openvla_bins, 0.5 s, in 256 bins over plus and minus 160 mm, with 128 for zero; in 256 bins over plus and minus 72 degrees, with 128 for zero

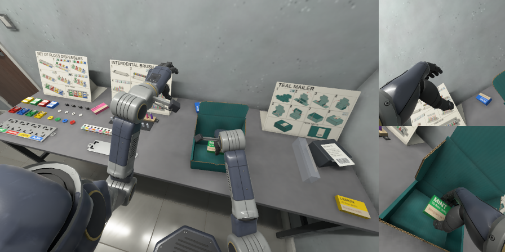R 127 98 665, 0 67 74, 12 -74 66, 56, tips 15 16 125, 21 91 128, 4 83 126, -12 83 122, -28 87 109. L -67 -159 551, 21 -3 98, -21 97 7, 86, tips 15 3 124, 21 -97 125, 4 -98 125, -13 -98 121, -27 -94 107. Base. Camera 661, 0 -67 -74

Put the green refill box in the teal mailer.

128 159 162 128 129 128 107 128 128 128 128 128 128 128 128 128 128 128 128 128 128 128 128 128 128 128 128 128 228 128 128 128 128 128 128 128 128 128 128 128 128 128 128 128 128 128 128
